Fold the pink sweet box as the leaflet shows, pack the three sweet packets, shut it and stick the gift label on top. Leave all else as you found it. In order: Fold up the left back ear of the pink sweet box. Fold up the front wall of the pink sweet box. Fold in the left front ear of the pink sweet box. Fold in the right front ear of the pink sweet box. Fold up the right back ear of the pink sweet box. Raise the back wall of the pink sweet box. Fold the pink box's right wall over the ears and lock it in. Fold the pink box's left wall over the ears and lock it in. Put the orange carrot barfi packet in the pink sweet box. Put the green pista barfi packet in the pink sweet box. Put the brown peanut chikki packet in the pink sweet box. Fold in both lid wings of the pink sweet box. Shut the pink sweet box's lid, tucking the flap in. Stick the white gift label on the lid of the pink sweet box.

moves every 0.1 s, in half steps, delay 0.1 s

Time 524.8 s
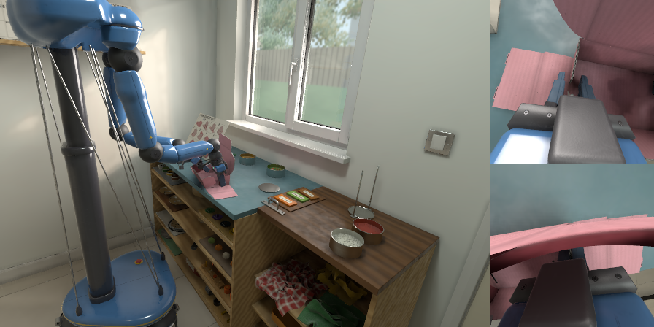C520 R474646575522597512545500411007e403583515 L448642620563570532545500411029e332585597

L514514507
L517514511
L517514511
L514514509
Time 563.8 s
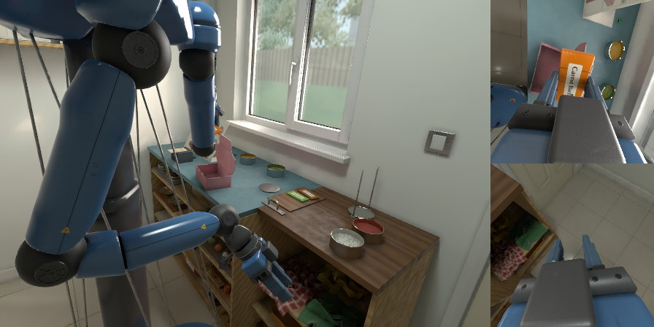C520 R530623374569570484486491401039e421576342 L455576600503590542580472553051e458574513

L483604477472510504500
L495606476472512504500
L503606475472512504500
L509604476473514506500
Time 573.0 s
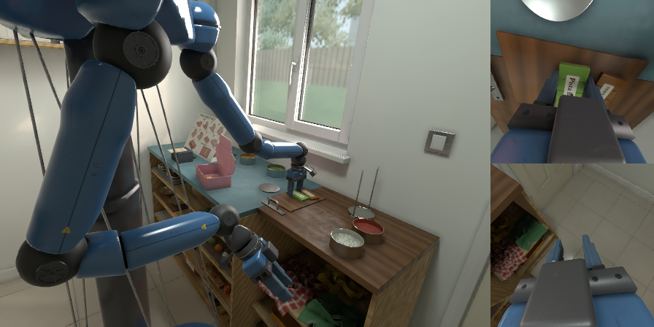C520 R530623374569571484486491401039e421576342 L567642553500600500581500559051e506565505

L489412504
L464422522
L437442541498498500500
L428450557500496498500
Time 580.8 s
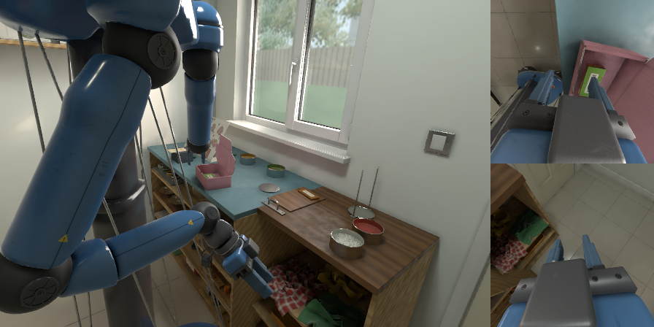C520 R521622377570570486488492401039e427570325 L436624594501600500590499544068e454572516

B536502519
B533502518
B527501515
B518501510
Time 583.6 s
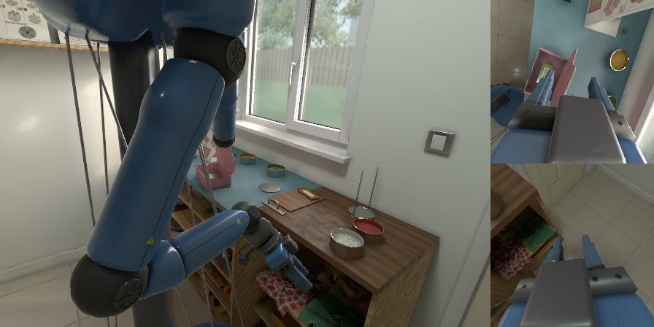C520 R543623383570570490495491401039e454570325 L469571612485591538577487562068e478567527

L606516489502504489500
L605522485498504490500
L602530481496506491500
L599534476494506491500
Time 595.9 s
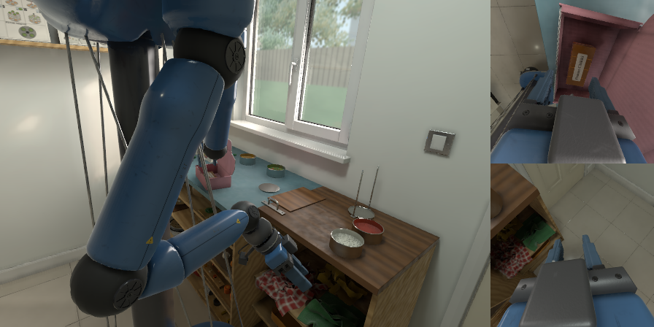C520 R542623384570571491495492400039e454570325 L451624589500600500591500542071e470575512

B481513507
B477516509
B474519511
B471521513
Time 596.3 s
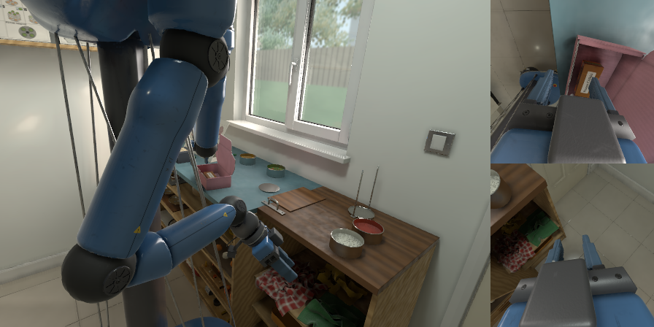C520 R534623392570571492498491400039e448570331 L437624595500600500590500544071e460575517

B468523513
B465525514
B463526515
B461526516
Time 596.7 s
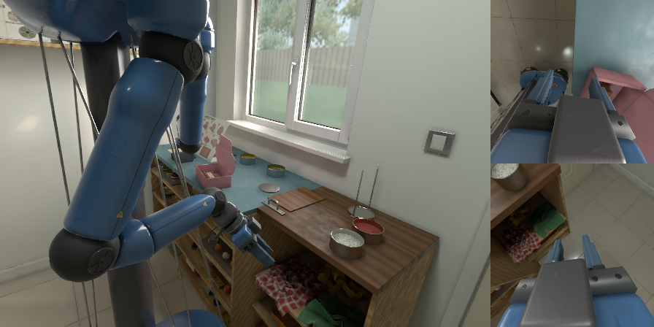C520 R520623405571571495502491400039e437570340 L414624604500600500588500548071e441575527

B460527516
B461527516
B462527516
B463526516
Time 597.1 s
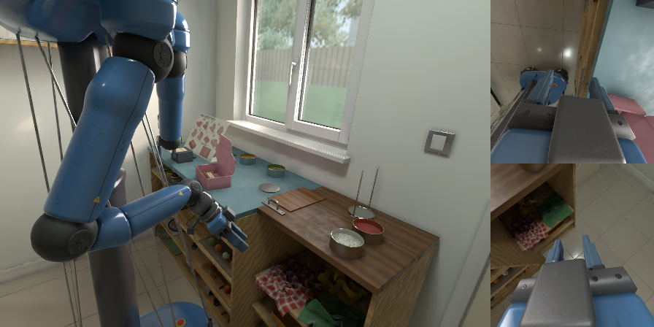C520 R500622421571570499508491401039e419570352 L383624613500600500585500553071e412575539

B464525515
B466523514
B469522513
B473520511
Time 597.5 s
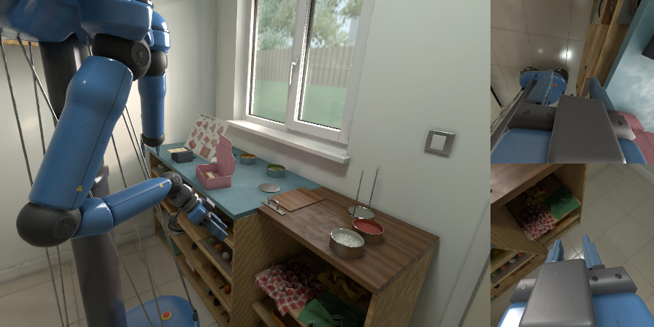C520 R484622433571570502512491401039e406570360 L359624620501600500582500557071e391575547

B477517510
B480513508
B484511506
B489508504
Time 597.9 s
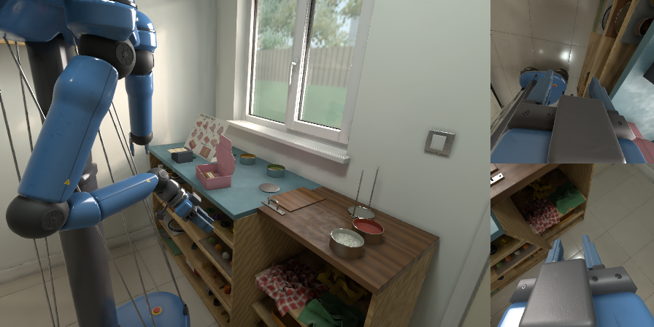C520 R475622439571570504514491401039e400570364 L346624623501600500581500558071e380575550

B494504503
B498502502
B499504502
B499510503
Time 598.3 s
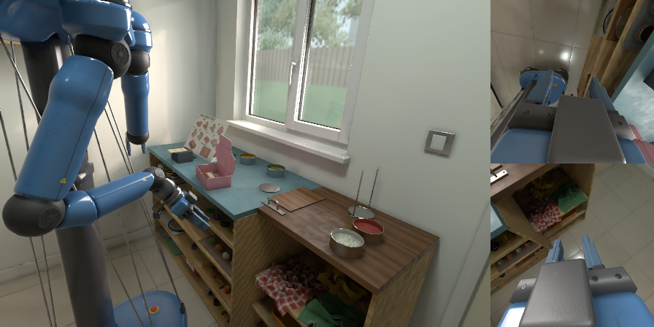C520 R472622441571570505515491402039e397570366 L341624624501600500581499559071e376575552

B497516505
B496521507
B495525509
B494530511
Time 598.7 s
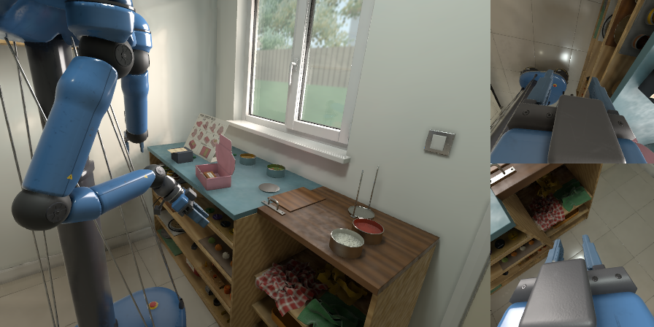C520 R470623449571571506517492402039e396570372 L336624630500600500580500561071e372576558

B493534512
B492537513
B492540514
B492543515
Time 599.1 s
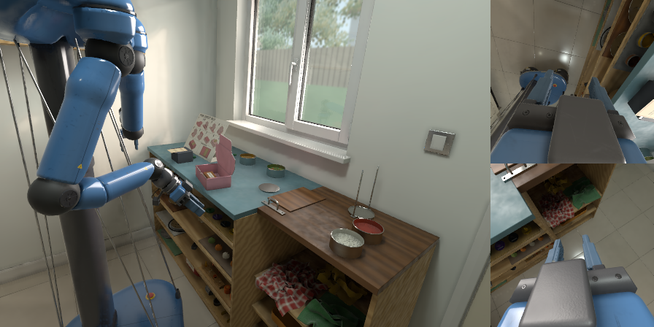C520 R463623467570571509521492403039e393570386 L322624642500600500577500564071e362575571

B491544516
B490544516
B491545516
B491544515
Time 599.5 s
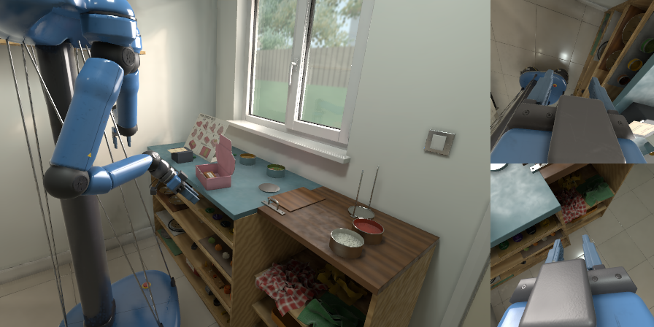C520 R454623489570571512525491404039e388570405 L304624657500600500574500567071e347575587

B491542515
B492540514
B493538514
B493535513
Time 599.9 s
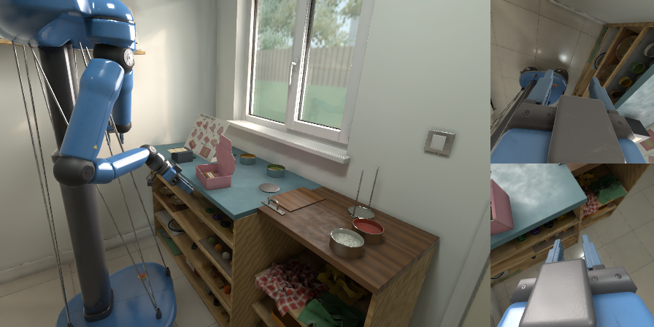C520 R444622509569570515530491405039e382570422 L287624670500600500571500571071e333575603

B493531511
B494526509
B496521507
B497516506
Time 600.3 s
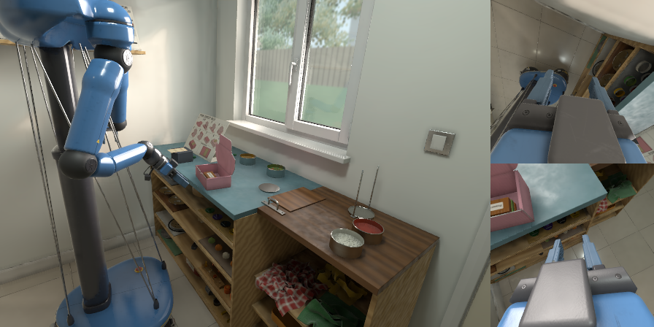C520 R436622524569570518533491406039e376570437 L273624680501600500568500573071e320575616

B498511504
hold
hold
hold
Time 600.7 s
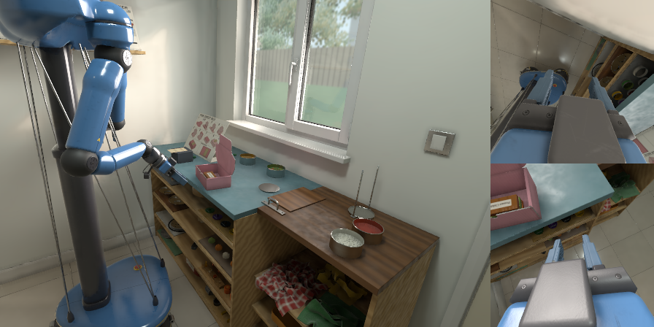C520 R434622527569570518534491406039e375570440 L271624682500600500568500574071e318575618

hold
hold
hold
R515494513498490502500 L520500498502510498497
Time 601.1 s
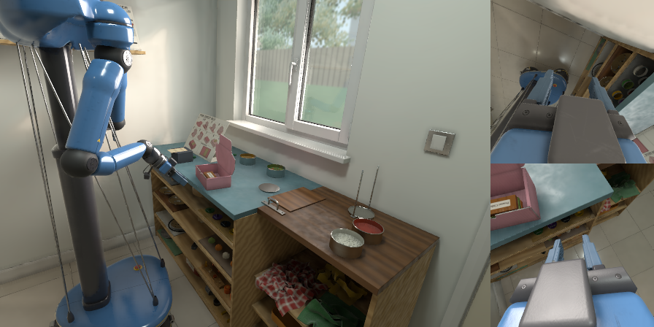C520 R435623527569571518534491406039e375570439 L271624681500600500568500574071e318575618

R533488522499478504500 L543496491505520495496
R546484527499470504500 L560494486507526494500
R553482530498466502500 L572490483509532492496
R555480532500466502500 L576492485509534492500
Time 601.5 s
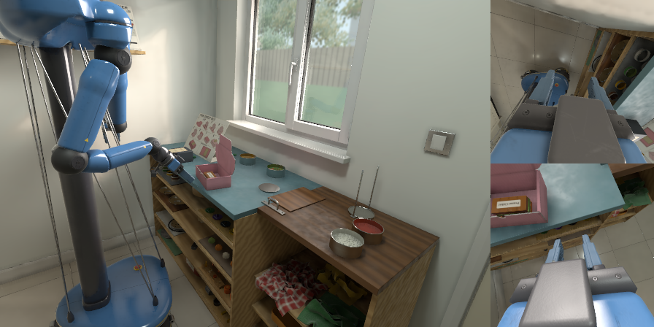C520 R442620532562573529550492414039e363572447 L281623679504600504579494561065e322578613

R553480532499466504503 L576494485509534492500
R553480532499466504500 L574494485508534490500
R553482532499464504500 L574492485508534490496
R553484532497464505500 L576492483509534492500
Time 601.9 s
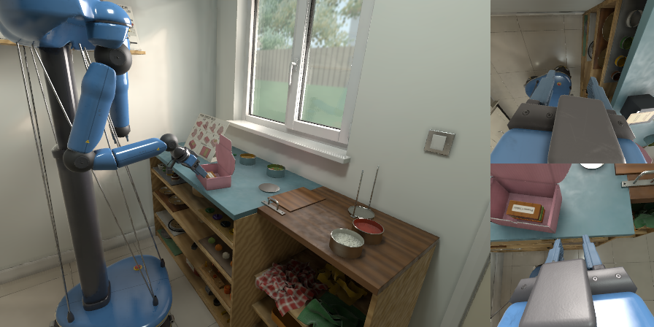C520 R455616539551574543570493429039e358578466 L298621676512599509591485538061e330582605

R553482532497464505500 L576492483509534492500
R555482530499464504500 L576490483511534492500
R555482530499464504500 L576490485513534493496
R553482530499464504500 L576492485511534494500
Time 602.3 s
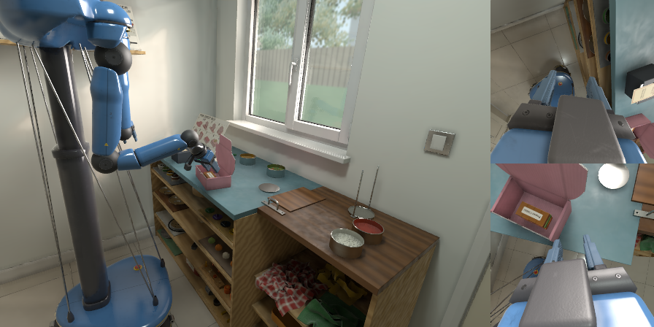C520 R467612546535577554587495452042e373584481 L315619672520597512597479511057e336584597

R553480530499464504500 L576492483509534492500
R553480530499464504500 L576492483508534490500
R549480531497466505500 L574492481508534490496
R545480532497466505500 L574492481509534492500
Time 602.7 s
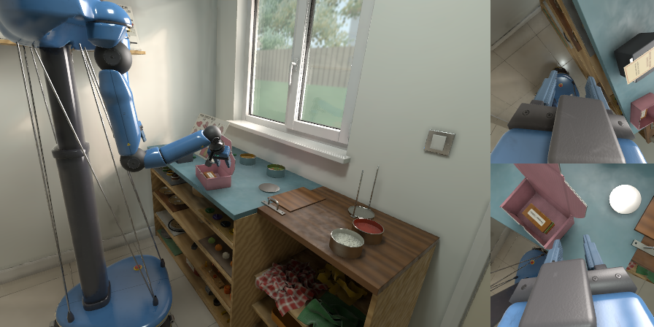C520 R479608553516578561597497478042e395585490 L332617668529595513595473484053e341585589

R543480532499468504500 L576492483509534492500
R537482529499470504500 L576490481506534491500
R528486527498474502500 L574490481506534491496
R515492515500486500500 L574492481506534491500
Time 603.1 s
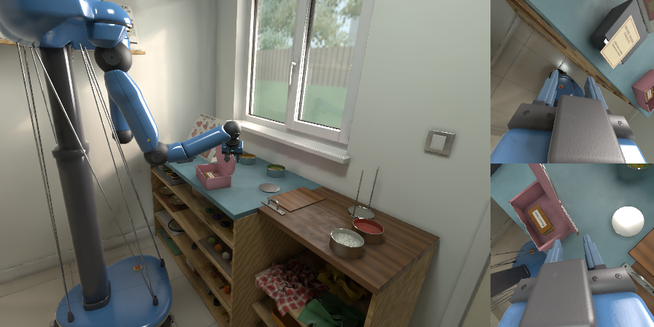C520 R488604560498579561600501502042e415580497 L349615664537592510585470458049e342585584

R503496505500496500500 L572492481506534491500
L571490479506536491500
L571490479506536491496
R500500498 L574490481506534491500
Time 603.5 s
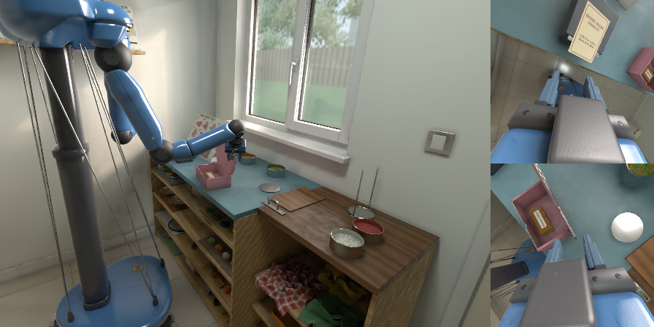C520 R489603561496579561600501506042e419578499 L366614660545589503569468435045e342585582

L574490481506534491500
L574492481509534492500
L574492483509534492497
L574490481508534490500
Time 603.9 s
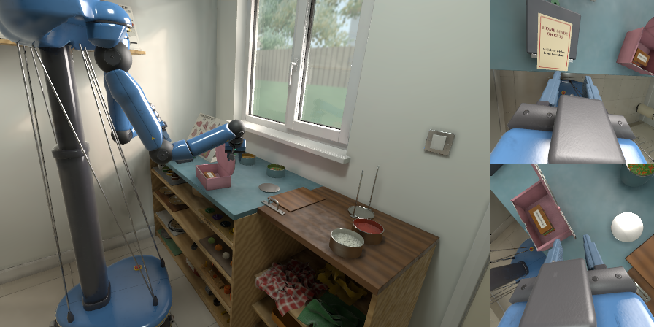C520 R489603561496579561600501506042e419578499 L383612655550587495547469417042e342585582

L574490481508534490500
L572490481508534490500
L572490481508534490500
L572490481508534490500
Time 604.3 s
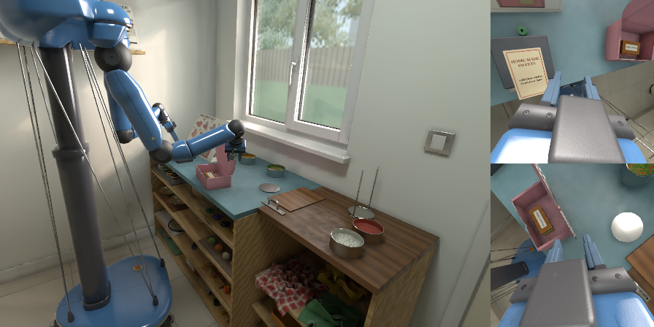C520 R489603561496579561600501506042e419578499 L401610650553583486518473405042e343585587

L572490481509534492500
L572492481509534492500
L574492481508534490500
L572490481508532490500
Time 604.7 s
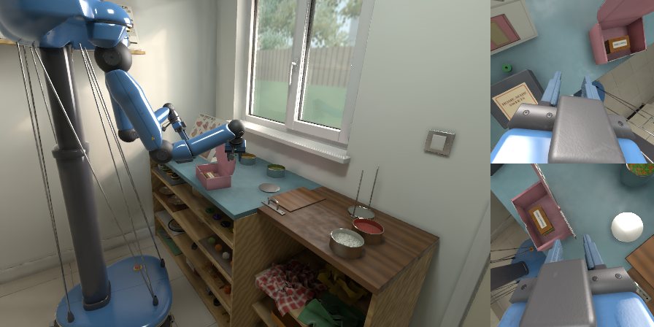C520 R489603561496579561600501506042e419578499 L417608646553581477490479403042e347584594

L572490481509532492500
L571490479509534492500
L571490479508534490500
L570490482508534490500
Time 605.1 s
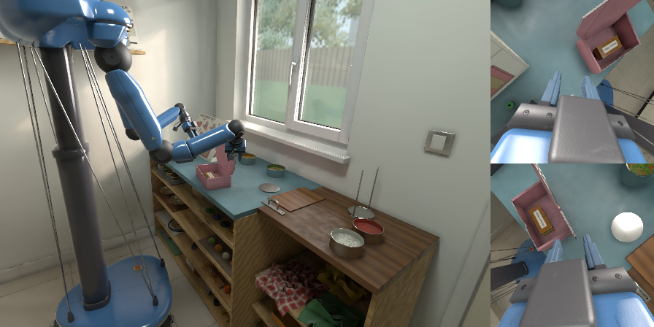C520 R489603561496579561600501506042e419578499 L432606642551580470467485407042e353583599

L570490482509534492500
L569492480509534492500
L569492480508534490500
L560492484507528493500
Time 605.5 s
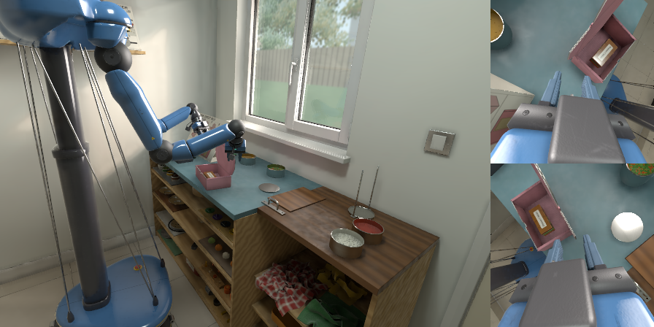C520 R489603561496579561600501506042e419578499 L447605637547579461443494418042e363580606

L545492489505520495500
L523496493504512497500
L506498499502504498500
hold
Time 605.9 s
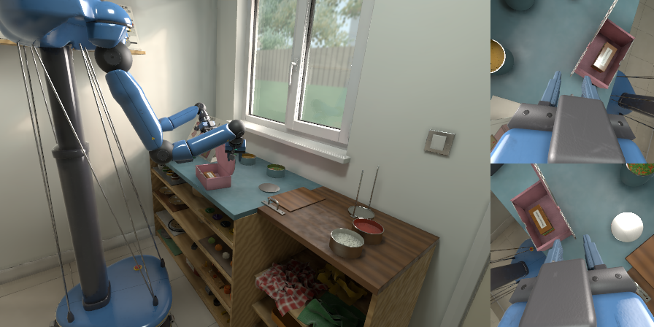C520 R489603561496579561600501506042e419578499 L456604635544579458432499427042e371577610

L498498500
hold
hold
hold
hold
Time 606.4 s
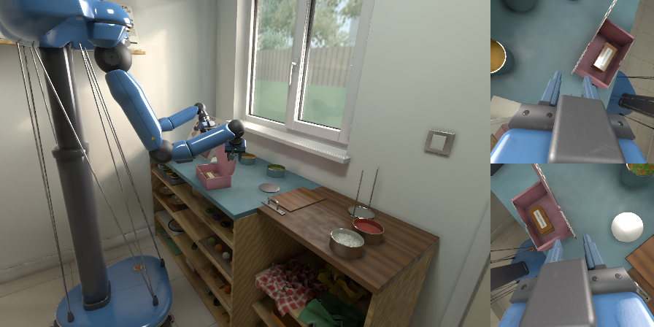C520 R489603561496579561600501506042e419578499 L456603635545579458432499426042e370577609

R500498498
hold
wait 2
R498512509502500498500 L500512490502500498500
R494526520503500495500 L502526479503500495500
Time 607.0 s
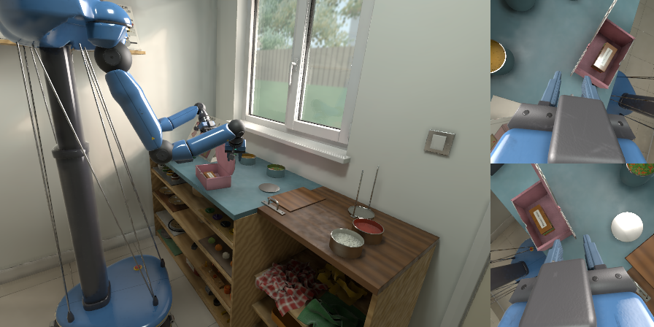C520 R489603561496579561600501506042e419578499 L456603635545579458432499426042e370577609

R491534524 L507534474
R491534526502500498494 L513534473502500498494
R493530524 L514530477
R494524520500500500482 L511524483500500500482
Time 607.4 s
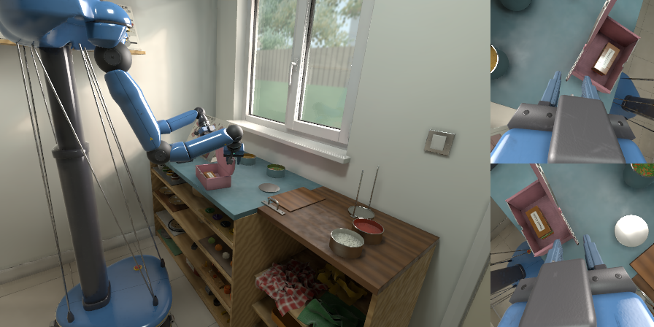C520 R487610566497578562600498506042e416579499 L457610630546578459432502426042e368579605

R494514509 L502514489
R492504502 L494504493
hold
hold
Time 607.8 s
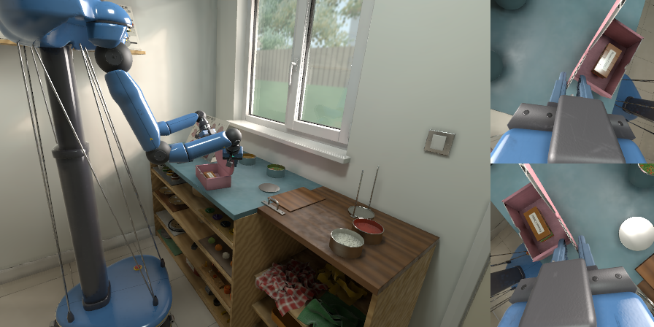C520 R486614569497578562600498506024e415580500 L458614627546579459432502426024e367579604

R500498500500500500483 L500498498500500500483
L500500500
hold
hold
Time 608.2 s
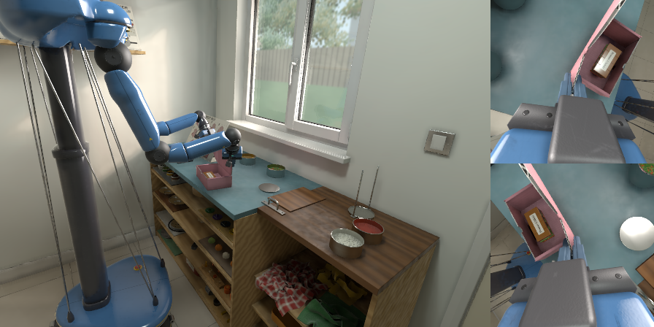C520 R486613569497578562600498506007e415580500 L458614627546578459432502427007e367579604

hold
R496500499 L496500499
R491500498500502500500 L493500495500498498500
R489500498502512498500 L493500493500488498500
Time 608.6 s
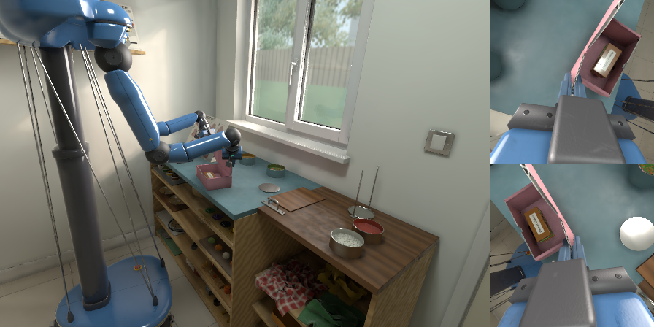C520 R485613568497578562600498506007e415580500 L458614627547578459432502427007e367579604

R490500500502522498500 L492500491500478498500
R488500500504528497500 L492500489501472496500
R486502503503532495500 L493502487501468494500
R484502503503536495500 L493502487501466494500
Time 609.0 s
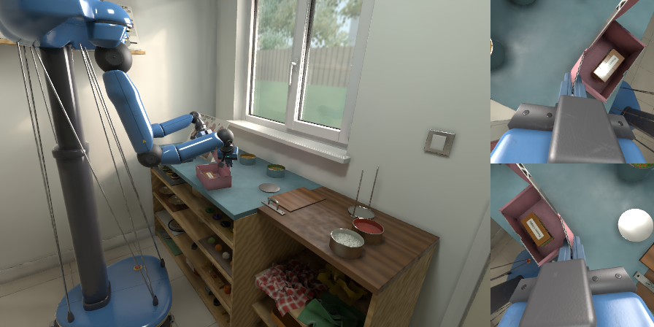C520 R483614568510577563599496489007e408582497 L456614625555577468446504416007e361582599

R484502503505536497500 L493502487501464496500
R487502505505534497500 L495502487499464494500
R489502504505534497500 L497502486499466494500
R489502506505534497500 L499502486499466494500
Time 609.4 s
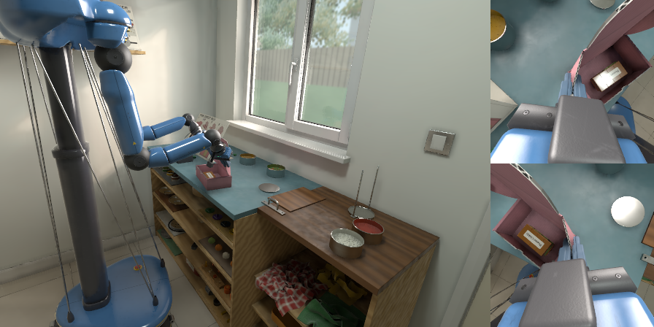C520 R480614568529575560593494463007e397584493 L454614623565575484471505405007e351584591

R489502506505534497500 L499502486499466494500
R487502507505536497500 L497502486499466494500
R487504507506536499500 L498502488499466494500
R489502506506534499500 L500502488499464494500
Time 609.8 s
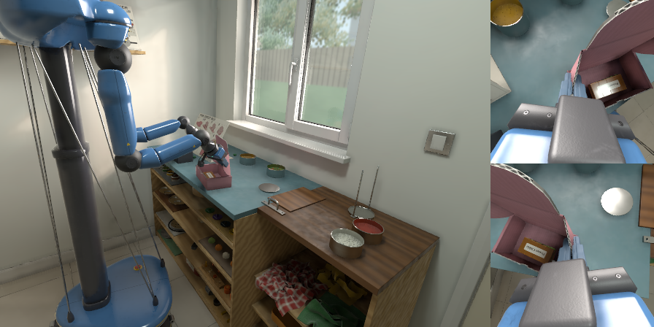C520 R477614569548571552577495436007e389585489 L453615620570571504500505400007e341585585

R491502506504534499500 L502502487497464495500
R493502507504534501500 L502502487497466496500
R494502509504534501500 L504500489498466498500
R494502511504534501500 L504502489495466497500
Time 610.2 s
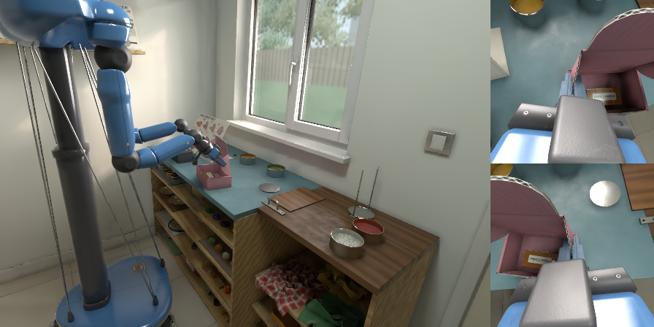C520 R476615571560570540558497418007e388585488 L453615618568570521527503404007e337585584

R492502510506534499500 L504502489497466495500
R491504508509534494500 L500504488498468490500
R489508506512530489500 L498506488501472485500
R488512500514516481500 L492512491508482478500
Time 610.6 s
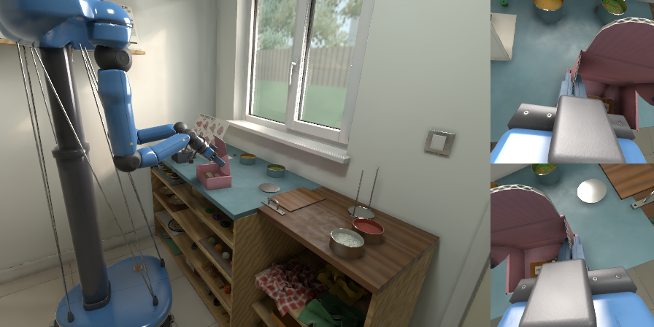C520 R474615572570566529538501407007e389585489 L453615616566566535548499412007e336585584

R485516495513504473500 L488516492512496471500
R484520493512498469500 L484518493514504471500
R486520493512494469500 L485518497517506472500
R490520492510490469500 L485518499519510474500
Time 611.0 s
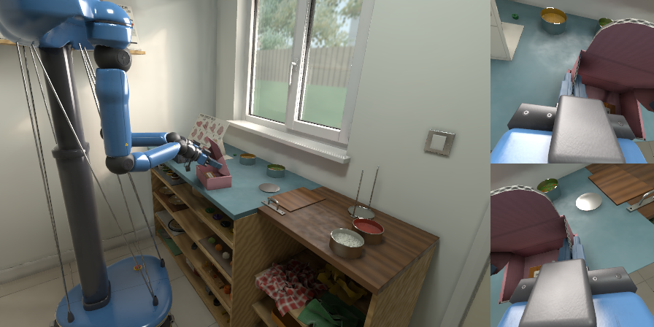C520 R471618571583546532535503406007e385585483 L450618614577547543550496414007e327584584

R492522491506486470500 L487518498520512476500
R493520493503486475500 L489518498516512480500
R493516495502490479500 L493514497515510485500
R495512497501494485500 L496510499510506490500
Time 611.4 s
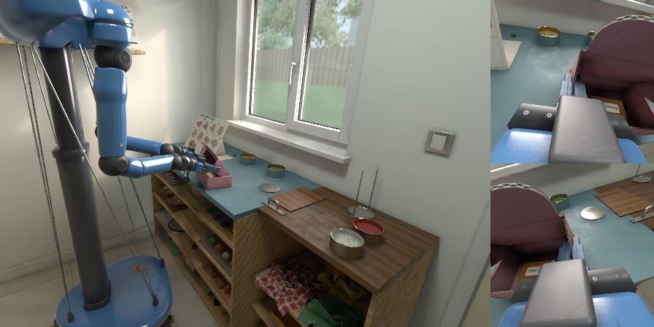C520 R469621569587526542543499410007e381584477 L448622614587526541542501409007e321582584

L498506498
hold
L500500500
L500500500500500500517
